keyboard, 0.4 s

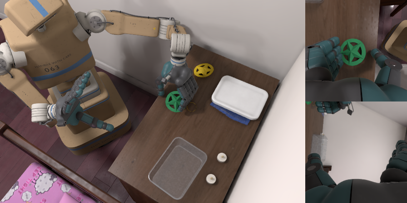R -247 909 479, 96 -27 -6, -25 -93 29, 156, tips 0 -124 161, 43 121 166, 14 121 166, -14 121 166, -43 121 166. L 35 1088 617, -10 93 -36, -86 11 50, 97, tips 0 63 180, 43 -60 184, 14 -60 184, -14 -60 184, -43 -60 184. Camera 1126, -5 88 48, 100 5 0

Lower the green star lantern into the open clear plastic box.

L> a10 s3
